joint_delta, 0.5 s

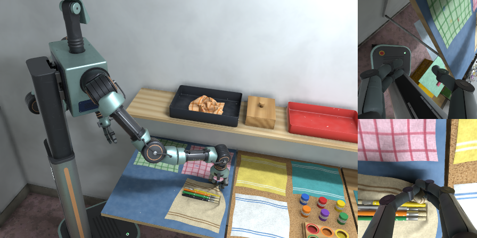R joints 23 29 55 35 -78 26, 530 -462 813, 11 12 -99, 73 -68 0, 0, tips 0 -3 142, 12 4 144, -12 8 145. L joints -48 -7 126 31 -74 80, 187 92 834, 14 -54 -83, 1 -84 55, 59, tips 0 39 146, 12 -38 146, -12 -38 146. Torso joints 810. Base. Camera -216 -1330 1975, 42 71 -56, 87 -49 2

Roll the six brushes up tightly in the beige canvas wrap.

R403602541798581414500t500509496i500494498m500489496 L501500500500500500501t500500500i500500500m500500500 B500500500
